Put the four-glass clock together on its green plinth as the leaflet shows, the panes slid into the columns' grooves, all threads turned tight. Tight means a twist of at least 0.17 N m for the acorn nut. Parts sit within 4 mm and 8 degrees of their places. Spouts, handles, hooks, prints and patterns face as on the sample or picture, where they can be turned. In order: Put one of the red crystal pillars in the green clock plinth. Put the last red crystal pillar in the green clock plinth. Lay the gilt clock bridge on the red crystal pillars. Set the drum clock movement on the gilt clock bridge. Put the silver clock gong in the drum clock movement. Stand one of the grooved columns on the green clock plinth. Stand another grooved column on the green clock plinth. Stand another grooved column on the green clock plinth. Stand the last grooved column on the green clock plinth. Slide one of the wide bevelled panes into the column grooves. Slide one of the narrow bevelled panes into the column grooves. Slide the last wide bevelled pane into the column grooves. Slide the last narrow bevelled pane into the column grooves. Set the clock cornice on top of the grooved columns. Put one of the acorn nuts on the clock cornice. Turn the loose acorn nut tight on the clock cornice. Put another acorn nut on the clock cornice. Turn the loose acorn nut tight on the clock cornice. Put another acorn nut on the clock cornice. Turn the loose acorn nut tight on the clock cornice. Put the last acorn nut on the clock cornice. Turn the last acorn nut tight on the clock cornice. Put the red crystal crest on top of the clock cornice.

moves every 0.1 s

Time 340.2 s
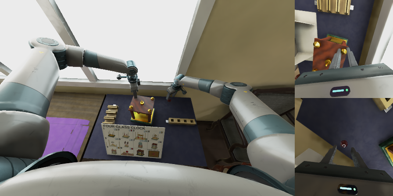C555 R553697390493599512413500451060e601592319 L474659366500600500490500599024e403554337

L501499499499566499500e503498501
L501499499500566499500
L501499499500566499500
L501499499500566500500e503500501
L501499499500566500500
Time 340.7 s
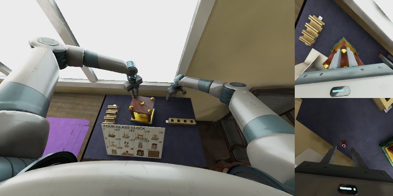C555 R553697390493599512413500451060e601592319 L474659366500600500579500561024e403553337

L501499499500563500500e503499501
L501499499500550500500
L501499499500536500500
L501499499500527500500
L501499499500523500500
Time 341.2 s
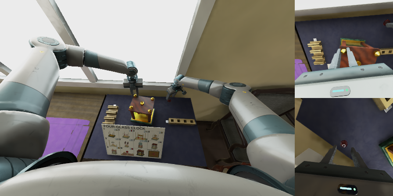C555 R553698390493599512413500451060e601592319 L474660366500600500600500499024e403553337

L501499499500522500500e503500501
L501499499500524500500
L501499499500537500500
L501499499500551500500e505499502
L501499499500561500500
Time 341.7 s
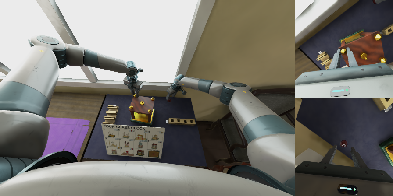C555 R553697390493599512413500451060e601592319 L474659366500600500584500446024e404552338

L501499499500561500500
L501499499500543500500
L501499499500522500500
hold
hold
